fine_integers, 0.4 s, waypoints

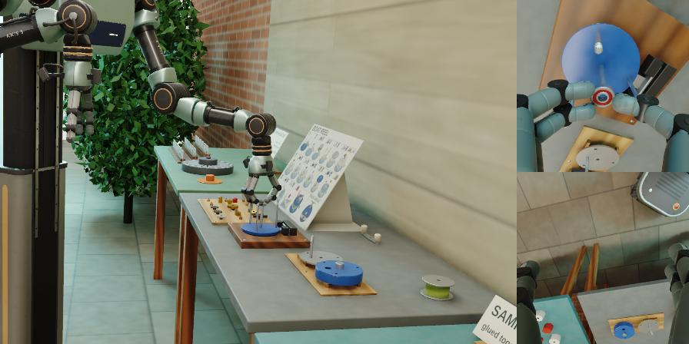R 384 -370 349, 3 0 -100, -50 87 -1, 126, tips 0 -75 146, 12 74 147, -12 74 147. L 551 242 107, 9 0 -100, 48 87 4, 15, tips 0 17 130, 12 -15 131, -12 -14 130. Base. Camera 1266 -1385 519, -41 90 -18, 90 42 7
38354,-37019,34901,-8082,30094,-60,12610,0,-7494,14556,1152,7369,14672,-1152,7369,14671,55123,24241,10724,7646,29537,346,1469,0,1721,13006,1152,-1535,13096,-1151,-1381,13043,0,0,0

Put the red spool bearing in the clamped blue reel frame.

38383,-37041,34879,-8086,30092,-61,12610,0,-7487,14559,1151,7361,14675,-1152,7361,14675,55219,24241,6568,7669,29496,325,0,0,1317,12795,1151,-1238,12933,-1151,-1101,12928,-10,2,-3
